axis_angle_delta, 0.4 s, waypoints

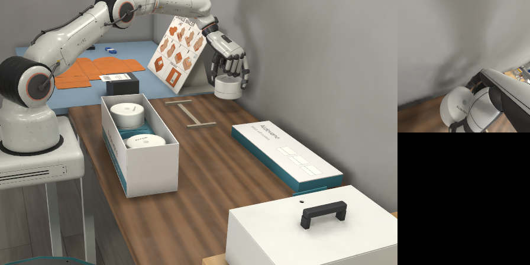R 802 269 115, 0 0 -100, 62 -78 0, 68, tips 22 6 177, 21 126 178, 9 64 90, -14 60 80, -31 59 73. Base. Camera 13 -1253 655, 37 84 -41, 92 -39 5

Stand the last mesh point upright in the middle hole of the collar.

position: -12.0 -8.2 8.1; rotation: -0.03 -0.06 -1.00 20.1; gripper: 5.3; thumb: 0.1 2.5 -0.1; index: 0.2 -2.5 -0.1; middle: 0.0 0.0 0.0; ring: 0.0 0.0 0.0; little: 0.1 0.0 0.1
base: 0.0 0.0 0.0
